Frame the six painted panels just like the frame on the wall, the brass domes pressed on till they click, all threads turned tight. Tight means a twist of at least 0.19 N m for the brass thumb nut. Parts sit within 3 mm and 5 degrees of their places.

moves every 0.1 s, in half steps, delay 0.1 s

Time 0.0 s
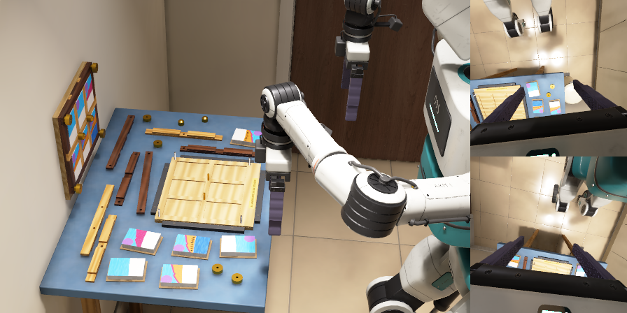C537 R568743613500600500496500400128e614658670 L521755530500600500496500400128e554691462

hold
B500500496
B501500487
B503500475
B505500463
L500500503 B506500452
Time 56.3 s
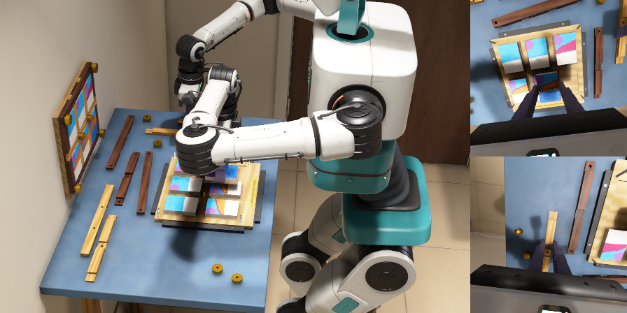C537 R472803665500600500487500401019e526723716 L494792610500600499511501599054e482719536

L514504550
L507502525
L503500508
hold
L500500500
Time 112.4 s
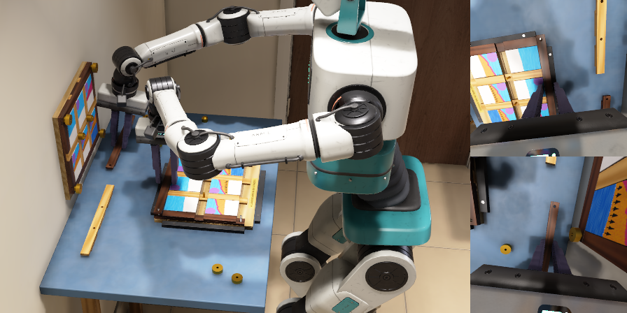C537 R422804651485599502402484513019e501726680 L458799607501600499401501510027e484725538

hold
L499500501
L497496500501500501500
L499492499
L500492497500500500473
L501494499500500500500
hold
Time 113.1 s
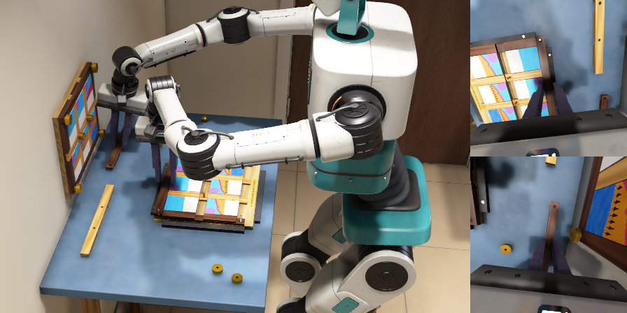C537 R422804651485599502402484513019e501726680 L458798607500600500401500510027e483724537

hold
L500500500
hold
L500502500
L500506500
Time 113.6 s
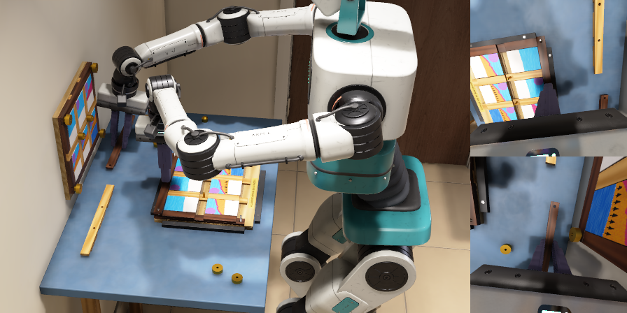C537 R422804651485599502402484513019e501726680 L458797607500600500401500510000e483724537

L500512500
L500512500
L500510500
hold
hold
hold
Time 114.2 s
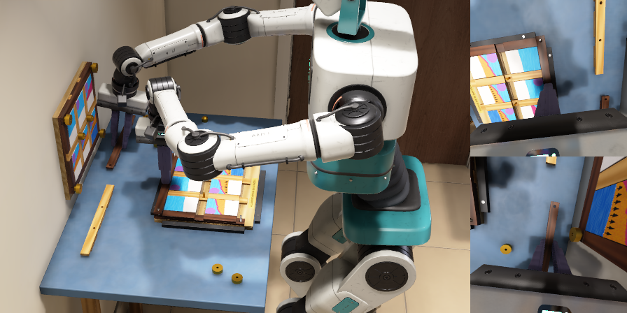C537 R422804651484599502402484513019e501726680 L458799607500600500401500510000e484725537

L500498500
L500488500500500500531
L500488500
L500492500
hold
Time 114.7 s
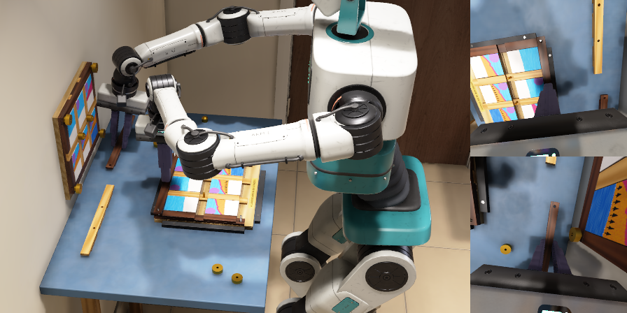C537 R422804651485599502402484513019e501726680 L458797607500600500401500510006e483724537

hold
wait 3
L500502500
L500506500
L500510500
L501510501
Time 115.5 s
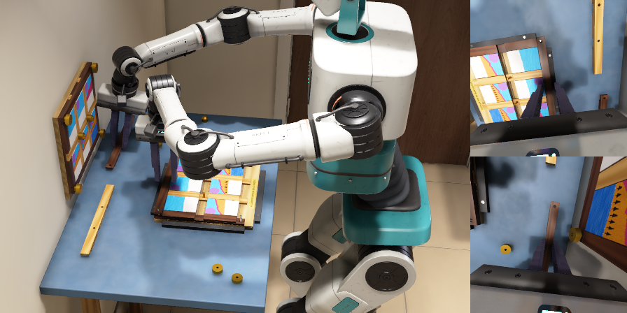C537 R422804651484599502402484513019e501726680 L458798607500600500401500510031e483724537

L501508501
L500504500
hold
L500500500500500500478
hold
hold
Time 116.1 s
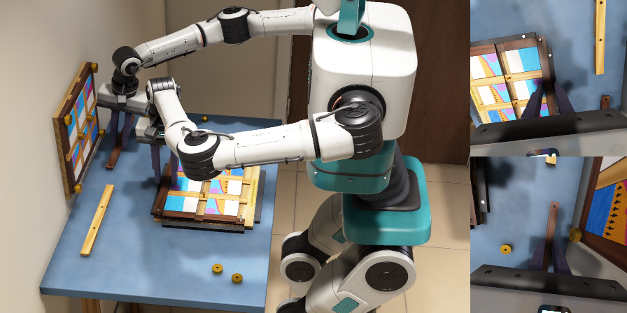C537 R422804651484599502402484513019e501726680 L458799607500600500401500510031e484725537

hold
hold
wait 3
L497498500
L497494500
hold
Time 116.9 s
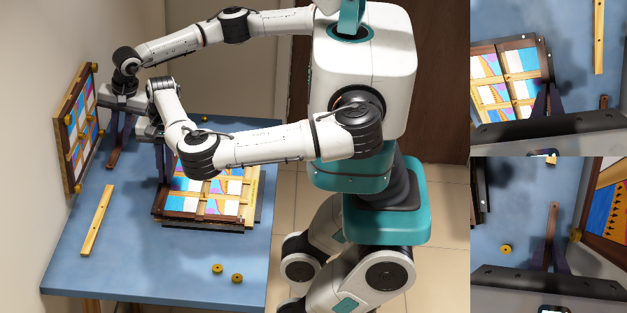C537 R422804651485599502402484513019e501726680 L458798607500600500401500510008e484725537

hold
hold
L501496487500500500492
L503494473
L502494459
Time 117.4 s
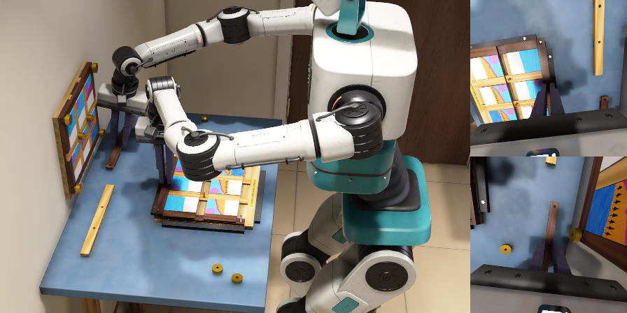C537 R422804651485599502402484513019e501726680 L458798605500600500401500510008e483724536

L498498451
L496502456
L498504469
L498506485
L500508494
